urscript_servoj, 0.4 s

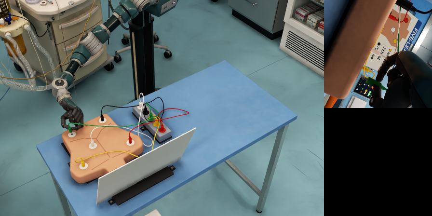R joints 153 119 -125 45 -47 43 15, 309 -877 102, 49 -84 -23, 86 50 1, 1, tips 18 35 106, 20 57 107, 7 45 62, -10 44 56, -23 43 50. Torso joints 682. Base. Camera 1378 -1485 1340, -48 54 -69, 75 66 -1
servoj([2.6677, 2.0819, -2.1882, 0.7813, -0.8144, 0.7459, 0.2659])
rq_move(252)
set_thumb([0.018, 0.035, 0.106])
set_index([0.020, 0.057, 0.107])
set_middle([0.007, 0.045, 0.062])
set_ring([-0.010, 0.044, 0.056])
set_little([-0.023, 0.043, 0.050])
set_torso([0.682])
set_base([0.000, 0.000, 0.0000])

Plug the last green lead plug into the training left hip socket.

servoj([2.7128, 2.0760, -2.1996, 0.7343, -0.7858, 0.7789, 0.2648])
rq_move(255)
set_thumb([0.020, 0.044, 0.102])
set_index([0.021, 0.048, 0.101])
set_ring([-0.010, 0.044, 0.055])
set_little([-0.022, 0.043, 0.051])
set_base([0.000, 0.000, 0.0001])
